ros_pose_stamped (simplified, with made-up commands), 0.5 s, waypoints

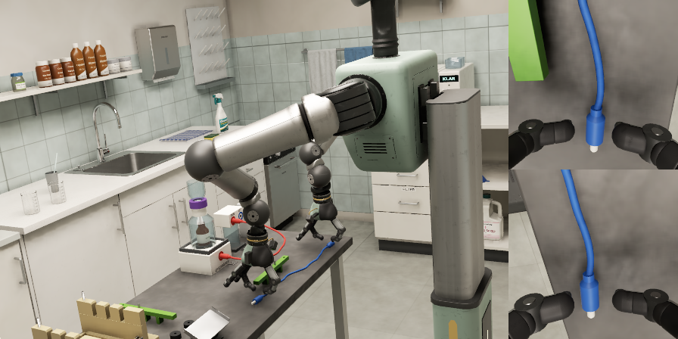R 382 -260 27, 0 -9 -100, 100 -7 1, 28, tips 0 -23 129, 23 99 132, 0 22 130, -23 102 130. L 412 154 25, 3 8 -100, -99 12 -2, 27, tips 0 23 129, 23 -102 129, 0 -21 130, -23 -102 129. Base. Camera -465 1540 792, 51 -83 -24, -86 -50 -11
right_pose: {position: {x: 0.3819, y: -0.2603, z: 0.0268}, orientation: {x: 0.732, y: 0.680, z: -0.030, w: 0.032}}
right_gripper: {position: 0.0276}
right_thumb: {thumb_x: 0.0000, thumb_y: -0.0235, thumb_z: 0.1290}
right_index: {index_x: 0.0230, index_y: 0.0991, index_z: 0.1323}
right_middle: {middle_x: 0.0000, middle_y: 0.0218, middle_z: 0.1304}
right_ring: {ring_x: -0.0230, ring_y: 0.1016, ring_z: 0.1301}
left_pose: {position: {x: 0.4124, y: 0.1543, z: 0.0248}, orientation: {x: -0.662, y: 0.748, z: 0.020, w: 0.040}}
left_gripper: {position: 0.0270}
left_thumb: {thumb_x: 0.0000, thumb_y: 0.0233, thumb_z: 0.1290}
left_index: {index_x: 0.0230, index_y: -0.1023, index_z: 0.1289}
left_middle: {middle_x: 0.0000, middle_y: -0.0215, middle_z: 0.1304}
left_ring: {ring_x: -0.0230, ring_y: -0.1025, ring_z: 0.1292}
base: {forward: 0.0000, left: 0.0000, turn_left: 0.000}

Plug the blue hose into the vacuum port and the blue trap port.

right_pose: {position: {x: 0.3823, y: -0.2603, z: -0.0018}, orientation: {x: 0.743, y: 0.667, z: -0.029, w: 0.035}}
right_gripper: {position: 0.0274}
right_thumb: {thumb_x: 0.0000, thumb_y: -0.0241, thumb_z: 0.1291}
right_index: {index_x: 0.0230, index_y: 0.1040, index_z: 0.1275}
right_middle: {middle_x: 0.0000, middle_y: 0.0224, middle_z: 0.1303}
right_ring: {ring_x: -0.0230, ring_y: 0.1019, ring_z: 0.1301}
left_pose: {position: {x: 0.4132, y: 0.1541, z: -0.0031}, orientation: {x: -0.675, y: 0.737, z: 0.020, w: 0.039}}
left_gripper: {position: 0.0268}
left_thumb: {thumb_x: 0.0000, thumb_y: 0.0239, thumb_z: 0.1291}
left_index: {index_x: 0.0230, index_y: -0.1018, index_z: 0.1294}
left_middle: {middle_x: 0.0000, middle_y: -0.0214, middle_z: 0.1305}
left_ring: {ring_x: -0.0230, ring_y: -0.1023, ring_z: 0.1296}
